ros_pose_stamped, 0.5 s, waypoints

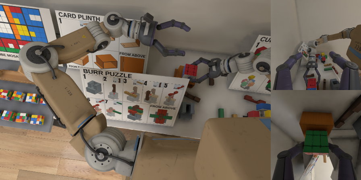R 451 29 897, -2 68 -74, -100 -2 0, 51, tips 0 -34 146, 0 34 146. L 413 140 1180, 0 -100 0, -100 0 0, 76, tips 0 47 146, 0 -46 147. Base. Camera 52 216 1691, 29 6 -95, 25 -97 1
right_pose: {position: {x: 0.4511, y: 0.0293, z: 0.8973}, orientation: {x: -0.667, y: 0.651, z: 0.260, w: 0.253}}
right_gripper: {position: 0.0512}
right_thumb: {thumb_x: 0.0000, thumb_y: -0.0336, thumb_z: 0.1458}
right_index: {index_x: 0.0000, index_y: 0.0342, index_z: 0.1463}
left_pose: {position: {x: 0.4126, y: 0.1397, z: 1.1799}, orientation: {x: 0.499, y: -0.501, z: 0.501, w: 0.499}}
left_gripper: {position: 0.0764}
left_thumb: {thumb_x: 0.0000, thumb_y: 0.0466, thumb_z: 0.1460}
left_index: {index_x: 0.0000, index_y: -0.0464, index_z: 0.1469}
base: {forward: 0.0000, left: 0.0000, turn_left: 0.000}

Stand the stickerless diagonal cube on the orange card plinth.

right_pose: {position: {x: 0.4506, y: 0.0294, z: 0.8881}, orientation: {x: -0.665, y: 0.650, z: 0.265, w: 0.256}}
right_gripper: {position: 0.0442}
right_thumb: {thumb_x: 0.0000, thumb_y: -0.0325, thumb_z: 0.1458}
right_index: {index_x: 0.0000, index_y: 0.0342, index_z: 0.1472}
left_pose: {position: {x: 0.4125, y: 0.1399, z: 1.1800}, orientation: {x: 0.499, y: -0.501, z: 0.501, w: 0.498}}
left_gripper: {position: 0.0767}
left_thumb: {thumb_x: 0.0000, thumb_y: 0.0467, thumb_z: 0.1460}
left_index: {index_x: 0.0000, index_y: -0.0466, index_z: 0.1470}
base: {forward: 0.0001, left: -0.0001, turn_left: 0.000}
